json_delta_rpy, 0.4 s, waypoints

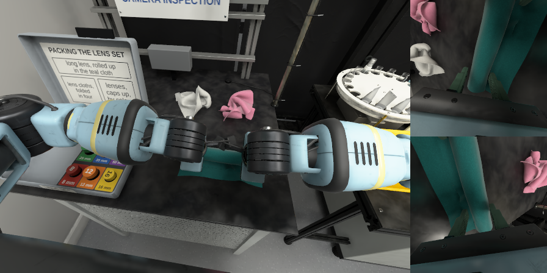R 489 -70 33, 49 1 -87, 87 -1 49, 48. L 496 69 38, 51 -1 -86, -86 1 -51, 48. Base. Head 8 50. Camera 206 11 458, 64 9 -77, 14 -99 0

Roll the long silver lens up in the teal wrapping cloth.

{"right": {"position": {"x": -2.1, "y": 0.7, "z": 4.0}, "rotation": {"roll": -0.1, "pitch": -0.4, "yaw": 0.2}}, "left": {"position": {"x": -2.0, "y": -0.1, "z": 2.0}, "rotation": {"roll": -0.1, "pitch": 0.4, "yaw": 0.1}}, "base": {"forward": 0.0, "left": 0.2, "turn_left": 0.0}}
